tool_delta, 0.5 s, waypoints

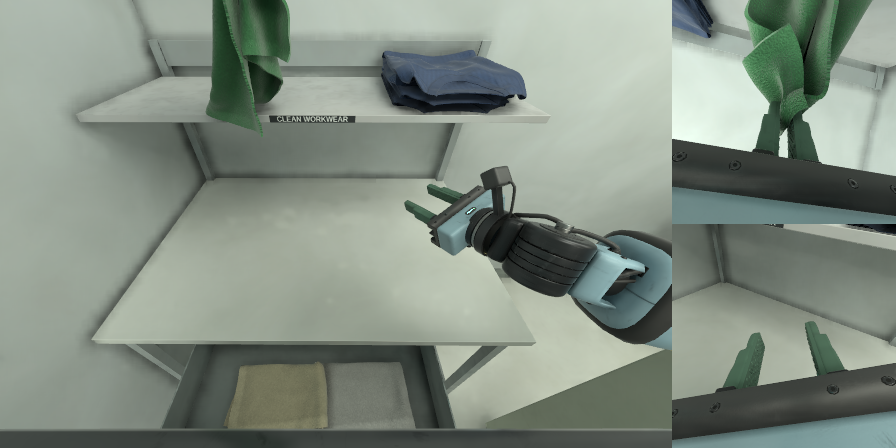R 165 278 370, -44 23 87, 81 -32 49, 46. L -141 -95 498, 1 48 88, -100 1 1, 10. Base. Head 0 43. Camera 1415, 0 68 73, 100 0 0

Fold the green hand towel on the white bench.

R535494496496512517501 L514471475504500502496
